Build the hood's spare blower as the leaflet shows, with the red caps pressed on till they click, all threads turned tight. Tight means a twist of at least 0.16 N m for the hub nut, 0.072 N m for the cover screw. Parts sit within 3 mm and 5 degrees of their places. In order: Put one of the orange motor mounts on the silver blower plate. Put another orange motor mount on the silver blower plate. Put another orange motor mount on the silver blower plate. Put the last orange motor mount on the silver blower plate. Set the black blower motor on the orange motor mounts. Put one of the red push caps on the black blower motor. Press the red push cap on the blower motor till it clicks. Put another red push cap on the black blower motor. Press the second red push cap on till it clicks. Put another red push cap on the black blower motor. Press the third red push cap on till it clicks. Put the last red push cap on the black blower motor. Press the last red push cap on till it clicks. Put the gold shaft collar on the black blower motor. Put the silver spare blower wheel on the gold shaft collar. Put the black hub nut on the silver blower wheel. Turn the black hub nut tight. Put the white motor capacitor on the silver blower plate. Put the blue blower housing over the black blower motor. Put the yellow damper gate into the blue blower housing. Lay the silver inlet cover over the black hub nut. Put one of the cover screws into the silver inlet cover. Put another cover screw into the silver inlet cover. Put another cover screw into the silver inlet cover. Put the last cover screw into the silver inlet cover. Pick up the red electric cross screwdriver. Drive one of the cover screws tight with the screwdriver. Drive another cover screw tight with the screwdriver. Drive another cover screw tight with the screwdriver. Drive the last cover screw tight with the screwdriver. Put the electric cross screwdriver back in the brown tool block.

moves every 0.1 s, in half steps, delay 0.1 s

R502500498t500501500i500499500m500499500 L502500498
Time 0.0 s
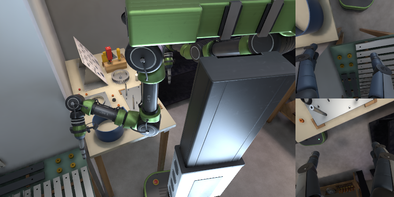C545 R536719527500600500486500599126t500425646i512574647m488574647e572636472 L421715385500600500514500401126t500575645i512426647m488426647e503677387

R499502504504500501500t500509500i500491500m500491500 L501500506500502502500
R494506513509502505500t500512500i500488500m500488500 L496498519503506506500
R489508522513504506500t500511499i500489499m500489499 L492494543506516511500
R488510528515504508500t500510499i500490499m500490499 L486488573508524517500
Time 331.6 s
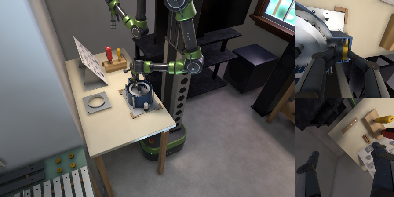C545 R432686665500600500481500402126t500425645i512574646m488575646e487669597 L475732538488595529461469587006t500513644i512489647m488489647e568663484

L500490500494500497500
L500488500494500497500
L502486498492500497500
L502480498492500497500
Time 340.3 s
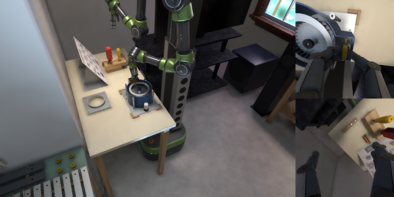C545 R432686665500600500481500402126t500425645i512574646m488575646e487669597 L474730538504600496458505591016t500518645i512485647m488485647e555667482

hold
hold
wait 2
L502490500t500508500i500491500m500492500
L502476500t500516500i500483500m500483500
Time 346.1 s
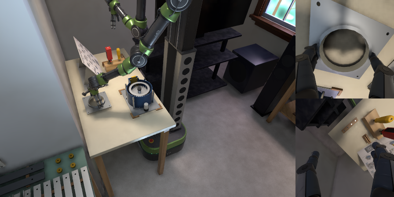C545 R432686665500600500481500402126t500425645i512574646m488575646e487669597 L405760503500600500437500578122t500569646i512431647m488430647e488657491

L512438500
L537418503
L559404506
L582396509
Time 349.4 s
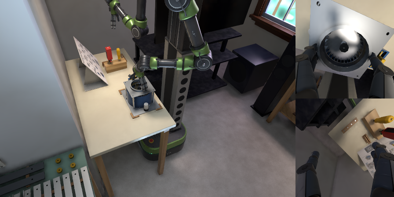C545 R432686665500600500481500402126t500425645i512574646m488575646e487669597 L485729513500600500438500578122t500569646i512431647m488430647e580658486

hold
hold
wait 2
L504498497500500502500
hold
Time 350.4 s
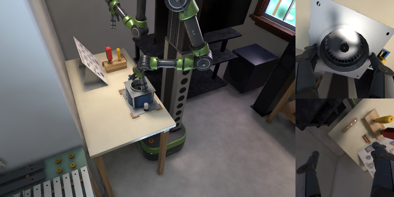C545 R432686665500600500481500402126t500425645i512574646m488575646e487669597 L486729513500600500438500578122t500569646i512431647m488430647e580658486

L502512500
L500512500i500516503
hold
hold
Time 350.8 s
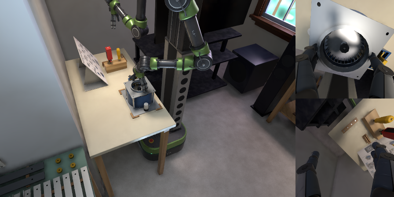C545 R432686665500600500481500402126t500425645i512574646m488575646e487669597 L486730513500600500438500578122t500569646i512431647m488430647e580658486

hold
hold
L502504500
L502506500
hold
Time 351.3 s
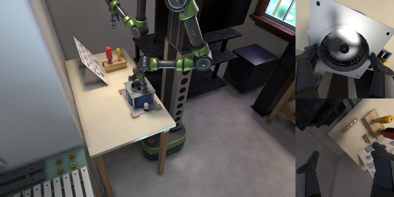C545 R432686665500600500481500402126t500425645i512574646m488575646e487669597 L486731513500600500438500578122t500569646i512431647m488430647e580658486

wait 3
L502502498t500491502i500508502m500507502
Lt500499500i500500501m500500501
Lt500501500i500498500m500498500
Lt500503500i500498500m500498500
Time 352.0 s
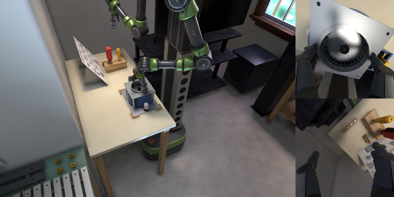C545 R432686665500600500481500402126t500425645i512574646m488575646e487669597 L486732513500600500438500578125t500571645i512429647m488428647e580658486

Lt500503501i500498500
hold
Li500498500
hold
hold
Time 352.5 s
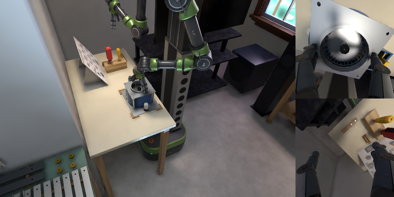C545 R432686665500600500481500402126t500425645i512574646m488575646e487669597 L486732513500600500438500578126t500574646i512426646m488427647e580658486

hold
hold
Lt500500499
hold
hold
hold
Lt500501500m500499500
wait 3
R497510492500496500500t500509500i500491500m500491500 L500490500
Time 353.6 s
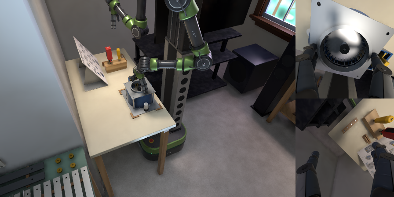C545 R432686665500600500481500402126t500425645i512574646m488575646e487669597 L486732513500600500438500578126t500575645i512426646m488426647e580658486

R490522485500490500500t500513500i500487500m500487500 L500478500
R475546467500480500500t500512500i500488500m500488500 L502464500
R463566452500470500500t500511500i500489500m500489500 L500458498
R453586438500462500500t500512500i500488500m500488500 L489466491
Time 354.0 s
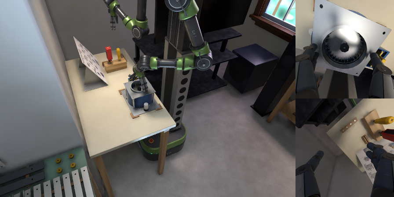C545 R430690663500600500487500401106t500438646i512561647m488561647e488669596 L486728513500600500438500578126t500575646i512426646m488426647e580658486

R446598429500456502500t500512500i500488500m500488500 L473478479
R441604423500452502500t500511500i500488500m500489500 L446492459
R439606423500452502500t500512494i500488494m500488494 L423498440
R442602427500454502500t500512490i500488490m500488490 L408502418
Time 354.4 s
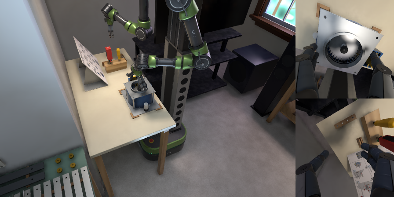C545 R421705652501600500511500401077t500453645i512546646m488547647e494669592 L481724509500600500438500578126t500575646i512426646m488426647e578659489

R446596433500458502500t500513485i500488485m500487485 L408502401500498500500
R458576445500466502500t500511489i500489489m500489489 L418502384
R470554460498476502500t500510494i500490494m500490494 L432500370
R485530478498486502500t500510498i500490498m500490498 L445500362500498500500
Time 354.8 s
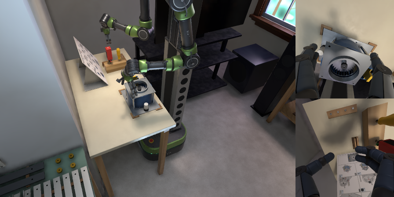C545 R413719642501600501532500405044t500469631i512530631m488530631e497669591 L467724494500600500437500578126t500575646i512426646m488426647e564665498

R494514489t500513499i500488499m500487499 L453500359498496500500
Rt500503498i500498499m500498499 L459498358
Rt500510495i500493497m500493497 L467490359498496500500
R502502500500500500500t500503500i500498500m500498500 L484470367
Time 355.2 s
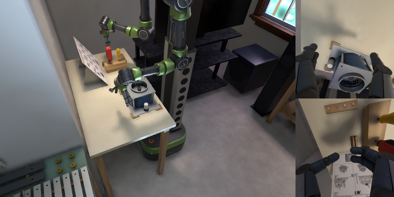C545 R411721640500600500536500407024t500479629i512521630m488520630e498669591 L459724472500600500436500577126t500575646i512426646m488426647e548668499

Rt500508497i500494498m500493498 L506448380
Rt500500503i500499502m500499502 L532428411500498500500
R502500502t500503499i500497500m500497500 L551418443
Rt500510495i500492497m500492497 L553426471
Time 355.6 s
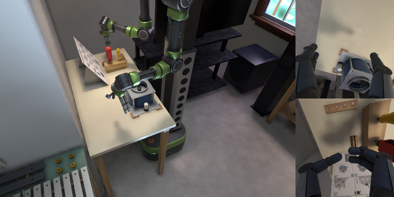C545 R411721639500600500536500407014t500485628i512516630m488516630e498669591 L459716454500600501435499576126t500575646i512426646m488426647e538669495

Rt500501500i500499500m500498500 L545444490
Rt500495504i500502502m500502502 L528468498
hold
Rt500496502
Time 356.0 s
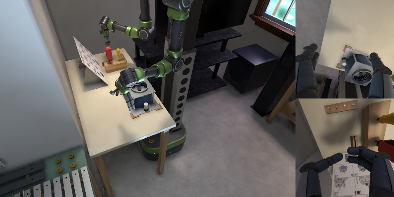C545 R411721640500600500536500407011t500486629i512514630m488513630e498669591 L466707452499600500435499576126t500575646i512426646m488426647e539669496

hold
hold
hold
hold
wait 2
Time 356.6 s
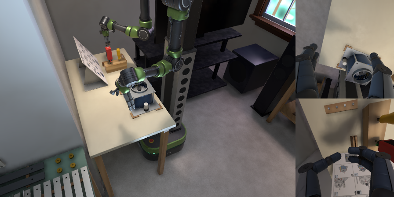C545 R411721640500600500536500407015t500484630i512515631m488515631e498669591 L466707452500600500435500576126t500575646i512426646m488426647e539669496

L502502502
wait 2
B497500500
B488500500
B475500500
B461500500
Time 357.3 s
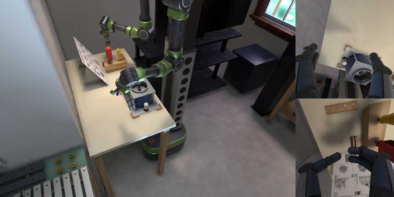C545 R412721640500600500536500407015t500484630i512515631m488515631e499669592 L467707452500600501435500576126t500575646i512426646m488426647e541669497

B449500500
B440500500
B435500500
B434501500
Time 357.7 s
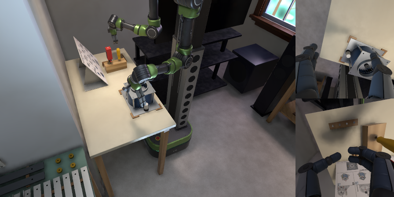C545 R430721648500600500536500407015t500484630i512515631m488515631e517669599 L485707460500600501435500576126t500575646i512426646m488426647e559669506

B435501500
B438500500
B445500500
B455500500
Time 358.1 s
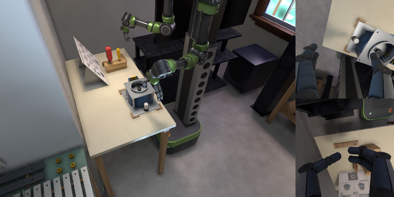C545 R455721659500600500536500407015t500484630i512515631m488515631e542669610 L510707471500600500435500576126t500575646i512426646m488426647e583669515

B466500500
B479500500
hold
hold
